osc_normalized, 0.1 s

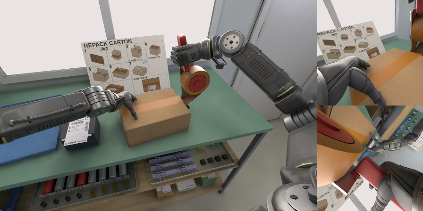R 605 -329 1104, 97 10 -20, -16 95 -26, 26, tips -15 -13 95, 16 25 74, 5 25 68, -7 23 66, -16 25 66. L 572 -147 938, -6 -50 -86, -95 29 -11, 81, tips 14 11 102, 18 -88 105, 4 -90 106, -11 -90 101, -24 -88 86. Base. Head -26 41. Camera 127 -39 1345, 68 -32 -66, -43 -90 0

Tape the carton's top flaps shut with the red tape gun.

[0.001, 0.006, 0.023, 0.000, 0.000, 0.000, 0.37, 0.000, 0.000, 0.000, 0.000, 0.000, 0.000, 0.000, 0.000, 0.000, 0.000, 0.000, 0.000, 0.000, 0.000, 0.000, 0.000, 0.000, 0.000, 0.000, 0.000, 0.000, -1.00, 0.025, 0.000, 0.000, 0.000, 0.000, 0.000, 0.000, 0.000, 0.000, 0.000, 0.000, 0.000, 0.000, 0.000, 0.000, 0.000, 0.000, 0.000, 0.000, 0.000]
